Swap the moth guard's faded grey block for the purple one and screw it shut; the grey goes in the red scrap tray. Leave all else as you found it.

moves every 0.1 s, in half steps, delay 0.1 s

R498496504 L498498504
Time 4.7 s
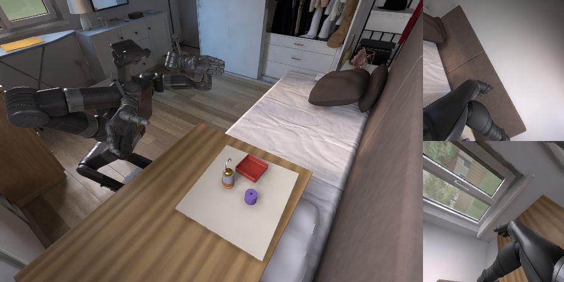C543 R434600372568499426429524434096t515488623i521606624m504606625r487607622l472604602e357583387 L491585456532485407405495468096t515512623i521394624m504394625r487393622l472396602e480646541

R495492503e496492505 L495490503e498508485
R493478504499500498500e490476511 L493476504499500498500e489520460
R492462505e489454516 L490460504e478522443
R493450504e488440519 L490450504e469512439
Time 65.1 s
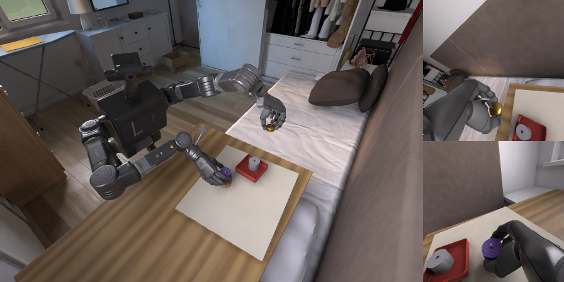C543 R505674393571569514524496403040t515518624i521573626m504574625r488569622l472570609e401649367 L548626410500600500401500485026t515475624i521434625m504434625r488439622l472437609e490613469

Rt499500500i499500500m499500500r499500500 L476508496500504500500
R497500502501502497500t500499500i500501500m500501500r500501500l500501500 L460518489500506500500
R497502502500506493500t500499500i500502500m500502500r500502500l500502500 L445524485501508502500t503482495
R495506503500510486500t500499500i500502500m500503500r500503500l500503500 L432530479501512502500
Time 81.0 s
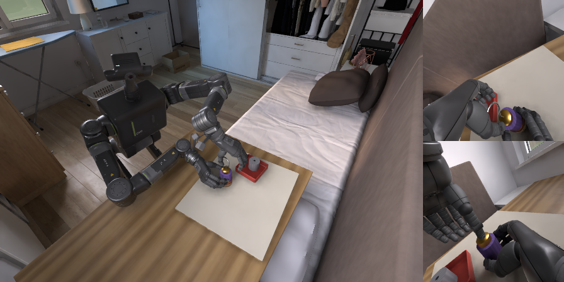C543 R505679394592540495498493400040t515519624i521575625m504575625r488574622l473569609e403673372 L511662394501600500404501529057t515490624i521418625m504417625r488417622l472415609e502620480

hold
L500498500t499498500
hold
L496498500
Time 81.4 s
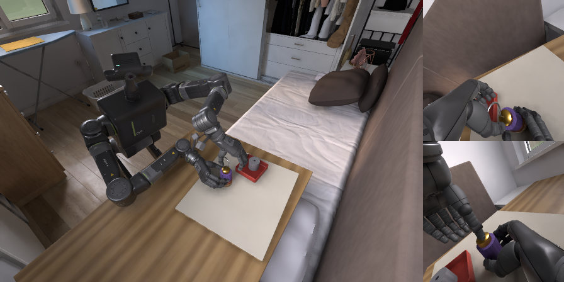C543 R505679394592540495498493400040t515519624i521575625m504575625r488574622l473569609e403673372 L511662394501600500404501529057t515490625i521418625m504417625r488417622l472415609e502620480

Re499514503 L488500500t500498499
R497508499e499522506 L478502499
Re498524508 L473506498
L475512497t500501500
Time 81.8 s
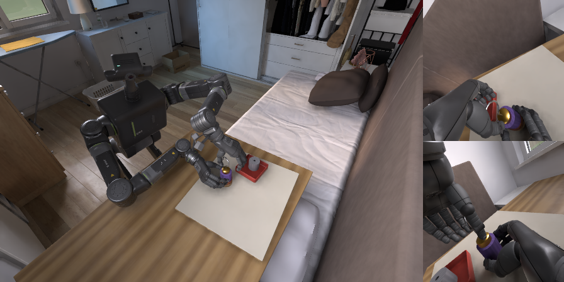C543 R505679394592540495498493400040t515519624i521575625m504575625r488574622l473569609e403676373 L509663394501600500404501529055t514487624i521418625m504417625r488417622l472415609e501620479

L485520498
L493522500
L498516501t501501500
L499508503
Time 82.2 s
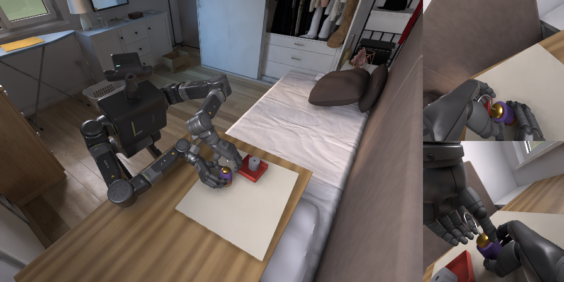C543 R505679394592540495498493400040t515519624i521575625m504575625r488574622l473569609e403677373 L506667394501600500404501530056t514488624i521418625m504417625r488417622l472415609e502622478

hold
hold
hold
Lt500494500i500506500m500505500r500506500l500505500
Lt500488500i500511500m500511500r500511500l500510500
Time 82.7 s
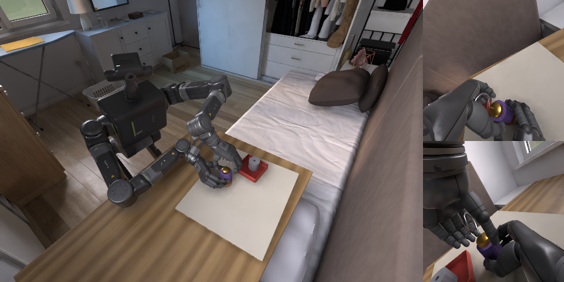C543 R505679394592540495498493400040t515519624i521575625m504575625r488574622l473569609e403677373 L506668394501600500404501530056t515489624i521418625m504418625r488418622l472416609e502622478

Lt500488500i500512500m500512500r500512500l500511500
Lt500489500i500512500m500512500r500512499l500511500
Lt500492500i500505500m500505500r500506499l500504500
Lt500503500i500504500m500505500r500504500l500505500
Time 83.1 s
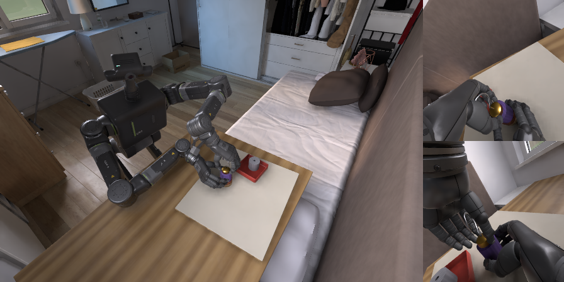C543 R505679394592540495498493400040t515519624i521575625m504575625r488574622l473569609e403677373 L506668394501600500404501530029t515476625i521433626m504432625r488433621l472430610e502622478

Lt500498499i500503499m500500499r500504500l500506500
Lt501490497i500506498m500502499r500504500
Lt501483496i500508498m500502499
Lt501483496i500508498m500503499
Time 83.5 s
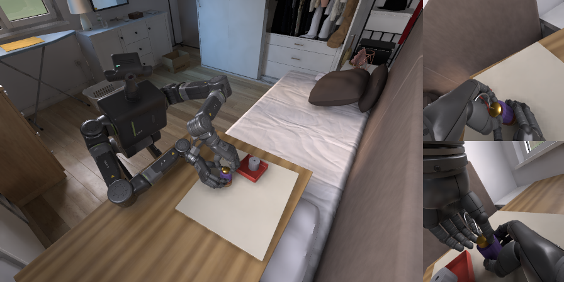C543 R505679394592540495498493400040t515519624i521575625m504575625r488574622l473569609e403677373 L506668394501600500404501530027t515476624i521434625m504433625r488437621l472436610e502622478

L500498500500508500500i500510498m500505499r500501500l500501500
L498496501501522502500
R500508500 L498496501499550503500r500501500e522506536
L498498501499584503500t501484496i499510497
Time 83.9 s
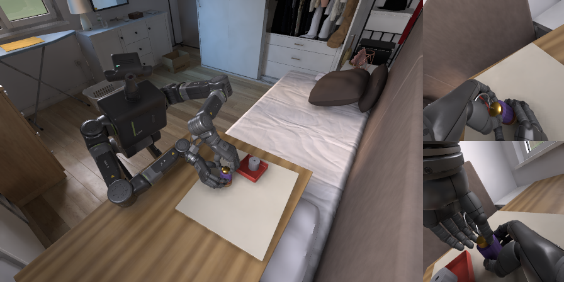C543 R505679394592540495498493400040t515519624i521575625m504575625r488574622l473569609e403676373 L506668394500600500411500545027t515475624i521434626m504433625r488438621l472437610e504622482

L497498502498606501500
L497498502498610501500e536540558
L497498502500608500500
L498496501500604500500
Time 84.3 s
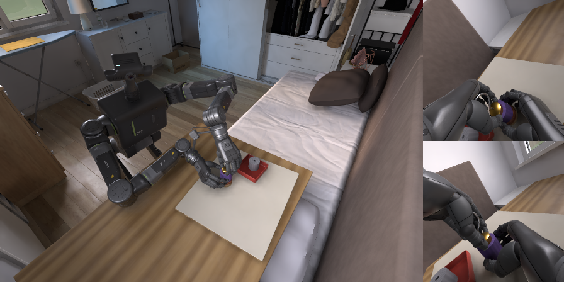C543 R505679394592540495498493400040t515519624i521575625m504575625r488574622l473569609e403677373 L505668394500600500466500594026t516475624i521434625m504433625r488439621l472437610e511630494

L498496501498602501500
L498496501498600501500
L498496501498598501500e492552453
R497508499 L498496501498570501500
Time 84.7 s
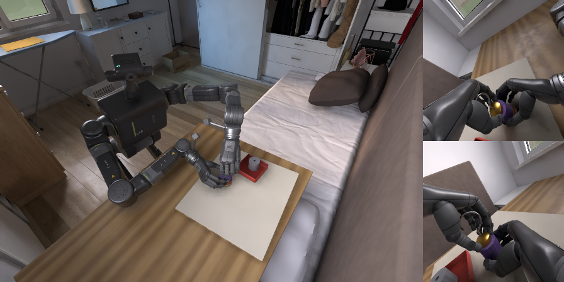C543 R505679394592540495498493400040t515519624i521575625m504575625r488574622l473569609e403677373 L506668394500600500535500594026t518475624i521434625m504434625r488439621l472437610e512640490

Lt497484496
hold
Lt495485496
hold
R498506501t498521495i500487498m501492499r500498500 Lt496491498i500506498m500502499
R499502503t499504500i500498500m500499500r500499500 L498496501502496499500t500498500i500501500m500501500
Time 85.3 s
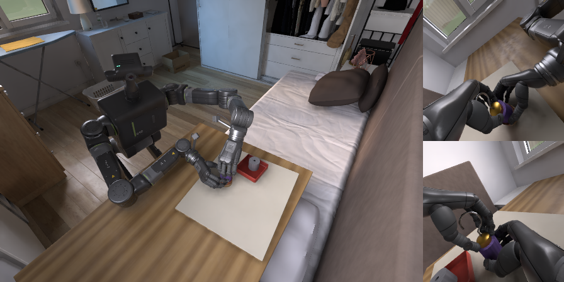C543 R505679394592540495497493400041t515519624i521575626m504575625r487574622l473569609e403677373 L506668394499600500547501588026t519475624i521433625m504434625r488439621l472437610e512642488

R500498504t500499500i500501500m500501500r500501500l500501500 L498496501502492499500t500501500i500499500m500499500r500499500l500499500
R500496504t500499500i500501500m499501500r500502500l500502500 L498496501500492500500t500501500i500498500m500498500r500498500l500498500
R500494504t500499500i500502500m500502500r500502500l500503500 L497498502500492500500t500501500i500498500m500498500r500497500l500497500
R499494503500500500500t500498500i500502500m500502500r500503500l500503500 L497498502500490500500t500502500i500497500m500497500r500497500l500497500
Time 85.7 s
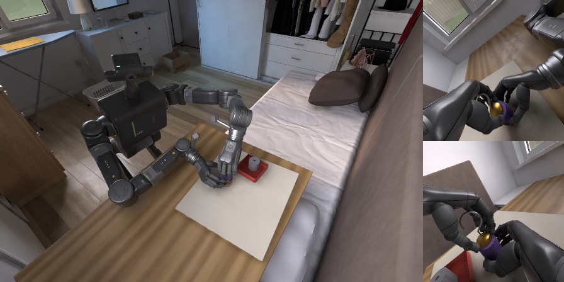C543 R505679394591541495498494400045t515517625i522578626m504577626r487576622l473571609e404676373 L506668394499600500542500591031t519478625i521431626m504432625r488437621l472435610e512642489

R496494500t500492500i500507500m500507500r500507500l500510500 L498494501500492500500t499506500i500492500m500492500r500489500l500490500
R490494499t500489500i500511500m500512500r500511500l500517500 L498486501t497513499i500488500m500487500r500482500l500487500
R478490499t500487500i499513500m500514500r500514500l500519498 L497474499t497515500i500485500m500484500r500484501l500479499
R465484501i499507500m500508500 L497456499t497510500i500489500r500486500l501485499
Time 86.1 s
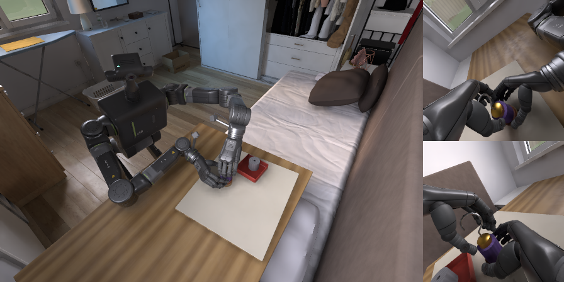C543 R504678395591541495498493400068t515506625i521589626m504589626r487588622l472589609e403676373 L506665394499600500538501592056t517489624i521419626m504419625r487420622l472419610e512640489

R453476501498500501500 L497440502
R443466503497498507500 L497428502499498498500
R435456505496498512500e475470475 L493426507496498498500
R428444505495496518500e479456473 L488432519491500494500
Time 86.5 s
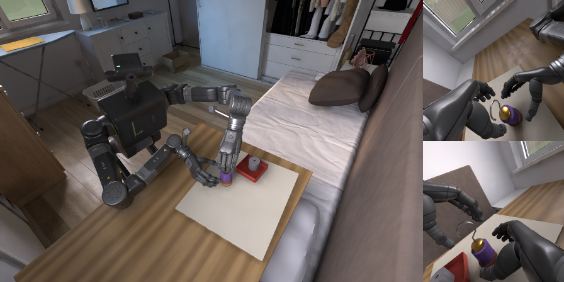C543 R493671395589544495499492400076t515501625i521592626m504592626r487593622l473594608e398673369 L505652395500600499538501593066t515494625i521413626m504413625r487412622l473410609e510634487

R428438505493494523500e482448476 L481442533484500489500e512480545
R434440504493494526500e484448479 L473456548477500486500e520492573
R444446505493496523500 L466462559470500483500
R461460506495498518500 L465468565468500482500
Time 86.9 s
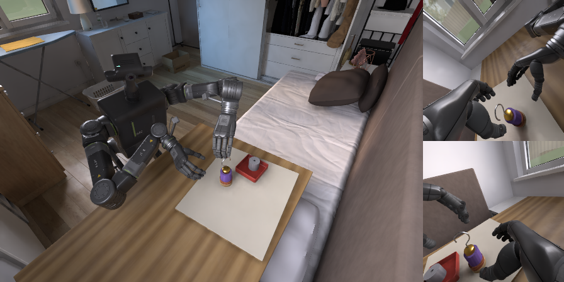C543 R479660396581558496504487401076t515501625i521592626m504592626r487593622l473594608e395663365 L501642403510598483538512592066t515494625i521413626m504413625r487412622l473410609e514631501

R476476503497498511500 L464472563469500484500
R488488500 L467474556472500485500
L470478547477500486500
L477484535482502490500
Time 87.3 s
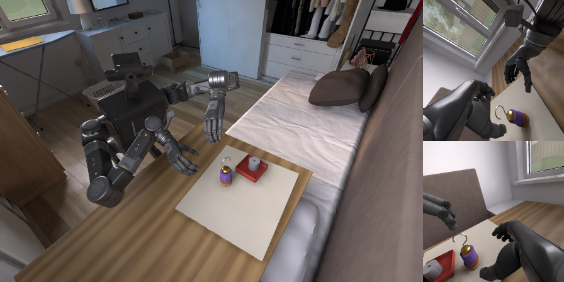C543 R476657396579562496505486401076t515501625i521592626m504592626r487593622l473594608e395660364 L495636414521591464540526588066t515494625i521413626m504413625r487412622l473410609e516634517

L485490521490502495500
L492494510
hold
L497498499500500500500
